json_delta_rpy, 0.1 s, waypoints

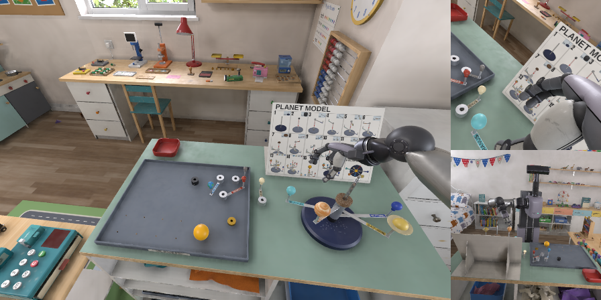R 473 -323 1041, 0 37 -93, 100 -2 0, 55, tips 13 6 105, 20 73 105, 5 73 105, -9 34 55. Base. Head -8 41. Camera 134 -15 1439, 75 -10 -65, -14 -99 0

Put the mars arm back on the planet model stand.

{"arm": {"position": {"x": 40.5, "y": 113.4, "z": -60.1}, "rotation": {"roll": 0.4, "pitch": -0.4, "yaw": -7.3}, "thumb": {"thumb_x": -0.1, "thumb_y": -0.2, "thumb_z": 0.0}, "index": {"index_x": 0.0, "index_y": 0.2, "index_z": 0.0}, "ring": {"ring_x": 0.0, "ring_y": 0.0, "ring_z": 0.1}}, "base": {"forward": 0.5, "left": -0.2, "turn_left": 0.0}}
